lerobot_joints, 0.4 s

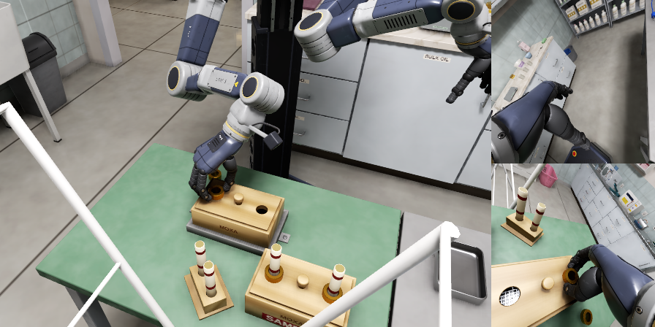R joints 30 34 -56 87 -10 -109 90, 506 -261 93, 1 0 -100, 30 -95 0, 30, tips 15 23 124, 24 69 125, 6 69 125, -10 41 57, -22 42 51. L joints -44 66 65 98 -96 -93 51, 448 316 255, 4 -2 -100, 20 -98 3, 96, tips 15 12 123, 21 -106 124, 4 -106 125, -13 -107 122, -28 -104 102. Torso joints 657. Base. Camera 1086 -282 682, -74 11 -66, 14 99 1
{"right_j1.pos": 29.9, "right_j2.pos": 34.0, "right_j3.pos": -55.7, "right_j4.pos": 87.1, "right_j5.pos": -10.4, "right_j6.pos": -109.0, "right_j7.pos": 89.6, "right_grip.pos": 32, "right_thumb_x.pos": 14.7, "right_thumb_y.pos": 23.5, "right_thumb_z.pos": 124.1, "right_index_x.pos": 24.1, "right_index_y.pos": 68.9, "right_index_z.pos": 125.1, "right_middle_x.pos": 5.7, "right_middle_y.pos": 68.7, "right_middle_z.pos": 125.5, "right_ring_x.pos": -10.0, "right_ring_y.pos": 41.5, "right_ring_z.pos": 56.7, "right_little_x.pos": -21.8, "right_little_y.pos": 41.8, "right_little_z.pos": 51.3, "left_j1.pos": -43.5, "left_j2.pos": 66.3, "left_j3.pos": 65.2, "left_j4.pos": 97.6, "left_j5.pos": -95.7, "left_j6.pos": -93.4, "left_j7.pos": 51.3, "left_grip.pos": 100, "left_thumb_x.pos": 15.0, "left_thumb_y.pos": 12.0, "left_thumb_z.pos": 123.1, "left_index_x.pos": 21.1, "left_index_y.pos": -105.7, "left_index_z.pos": 124.2, "left_middle_x.pos": 4.0, "left_middle_y.pos": -106.2, "left_middle_z.pos": 125.3, "left_ring_x.pos": -12.6, "left_ring_y.pos": -106.9, "left_ring_z.pos": 121.5, "left_little_x.pos": -28.2, "left_little_y.pos": -104.4, "left_little_z.pos": 102.2, "t1.pos": 657.0, "forward.pos": 0.0, "left.pos": 0.0, "turn_left.pos": 0.0}

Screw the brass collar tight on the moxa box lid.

{"right_j1.pos": 30.5, "right_j2.pos": 34.0, "right_j3.pos": -56.1, "right_j4.pos": 87.8, "right_j5.pos": -10.1, "right_j6.pos": -108.7, "right_j7.pos": 88.0, "right_grip.pos": 42, "right_thumb_x.pos": 15.1, "right_thumb_y.pos": 19.5, "right_thumb_z.pos": 124.1, "right_index_x.pos": 24.1, "right_index_y.pos": 74.3, "right_index_z.pos": 125.1, "right_middle_x.pos": 5.7, "right_middle_y.pos": 75.0, "right_middle_z.pos": 125.4, "right_ring_x.pos": -10.0, "right_ring_y.pos": 40.5, "right_ring_z.pos": 62.8, "right_little_x.pos": -21.2, "right_little_y.pos": 40.1, "right_little_z.pos": 56.0, "left_j1.pos": -43.5, "left_j2.pos": 66.3, "left_j3.pos": 65.2, "left_j4.pos": 97.6, "left_j5.pos": -95.7, "left_j6.pos": -93.4, "left_j7.pos": 51.3, "left_grip.pos": 100, "left_thumb_x.pos": 15.0, "left_thumb_y.pos": 12.0, "left_thumb_z.pos": 123.1, "left_index_x.pos": 21.1, "left_index_y.pos": -105.7, "left_index_z.pos": 124.2, "left_middle_x.pos": 4.0, "left_middle_y.pos": -106.2, "left_middle_z.pos": 125.3, "left_ring_x.pos": -12.6, "left_ring_y.pos": -106.9, "left_ring_z.pos": 121.5, "left_little_x.pos": -28.2, "left_little_y.pos": -104.4, "left_little_z.pos": 102.2, "t1.pos": 657.0, "forward.pos": -0.1, "left.pos": 0.1, "turn_left.pos": 0.0}
